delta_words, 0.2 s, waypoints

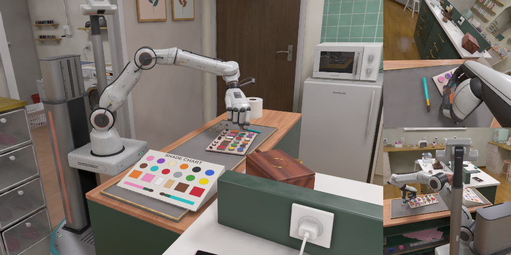R 222 501 1410, 0 100 1, 15 1 -99, 8, tips 25 45 154, 25 86 156, 9 62 91, -14 59 81, -31 58 74. Base. Camera 535, -1 33 95, 100 4 0

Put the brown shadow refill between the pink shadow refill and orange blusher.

R right 3 down 4 near 21 tipnear 1 close 8t501506498i501493497m500501499r499501499l500501499 B500500500
